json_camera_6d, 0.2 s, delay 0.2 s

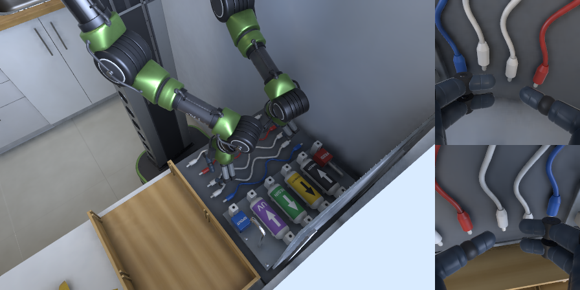R -5 101 854, -15 75 64, 60 58 -54, 24, tips 0 -21 129, 12 20 131, -12 20 131. L 230 -55 945, 34 42 84, -60 -59 54, 25, tips 0 21 129, 12 -20 130, -12 -20 130. Base. Camera 808, -4 -55 -83
{"right": {"position": [-0.005, 0.101, 0.854], "rotation": [0.784, -0.307, 0.540, 0.603, 0.583, -0.544], "gripper": 0.024, "thumb": [0.000, -0.021, 0.129], "index": [0.012, 0.020, 0.131], "middle": [-0.012, 0.020, 0.131]}, "left": {"position": [0.230, -0.055, 0.945], "rotation": [-0.723, 0.688, -0.052, -0.601, -0.591, 0.537], "gripper": 0.025, "thumb": [0.000, 0.021, 0.129], "index": [0.012, -0.020, 0.130], "middle": [-0.012, -0.020, 0.130]}, "base": [0.000, 0.000, 0.000]}

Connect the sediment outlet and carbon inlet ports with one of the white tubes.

{"right": {"position": [-0.006, 0.102, 0.857], "rotation": [0.781, -0.312, 0.541, 0.605, 0.592, -0.532], "gripper": 0.025, "thumb": [0.000, -0.021, 0.129], "index": [0.012, 0.020, 0.131], "middle": [-0.012, 0.020, 0.131]}, "left": {"position": [0.229, -0.053, 0.948], "rotation": [-0.726, 0.686, -0.051, -0.601, -0.596, 0.533], "gripper": 0.025, "thumb": [0.000, 0.021, 0.129], "index": [0.012, -0.021, 0.130], "middle": [-0.012, -0.021, 0.130]}, "base": [0.000, 0.000, 0.000]}
